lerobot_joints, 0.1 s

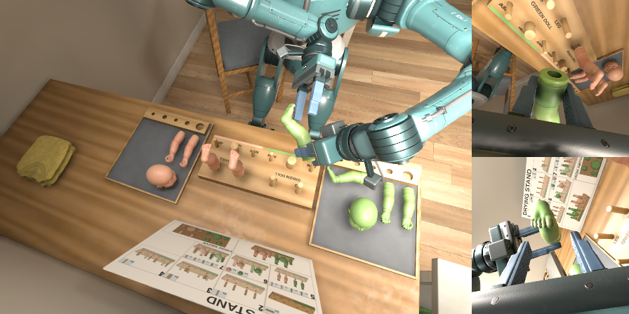R joints 120 -2 -106 120 -135 97 9, 436 65 273, 95 5 -31, -26 -43 -87, 56. L joints 104 33 -96 74 133 -83 82, 512 91 240, -20 -53 -82, 71 -66 25, 35. Torso joints 326. Base. Camera 803 59 755, -39 -21 -90, -32 95 -8
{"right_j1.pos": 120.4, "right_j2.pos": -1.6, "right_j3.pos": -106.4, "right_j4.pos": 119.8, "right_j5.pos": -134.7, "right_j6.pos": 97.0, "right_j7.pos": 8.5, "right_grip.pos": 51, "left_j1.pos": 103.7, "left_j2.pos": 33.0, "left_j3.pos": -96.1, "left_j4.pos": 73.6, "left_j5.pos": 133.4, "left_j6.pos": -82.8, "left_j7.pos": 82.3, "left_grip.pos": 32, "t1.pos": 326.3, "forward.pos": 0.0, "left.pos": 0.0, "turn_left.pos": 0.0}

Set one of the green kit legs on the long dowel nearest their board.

{"right_j1.pos": 120.0, "right_j2.pos": -1.6, "right_j3.pos": -107.1, "right_j4.pos": 118.8, "right_j5.pos": -135.4, "right_j6.pos": 96.1, "right_j7.pos": 8.2, "right_grip.pos": 51, "left_j1.pos": 103.6, "left_j2.pos": 32.9, "left_j3.pos": -96.1, "left_j4.pos": 73.4, "left_j5.pos": 133.4, "left_j6.pos": -82.9, "left_j7.pos": 82.2, "left_grip.pos": 1, "t1.pos": 326.4, "forward.pos": 0.0, "left.pos": 0.0, "turn_left.pos": 0.0}
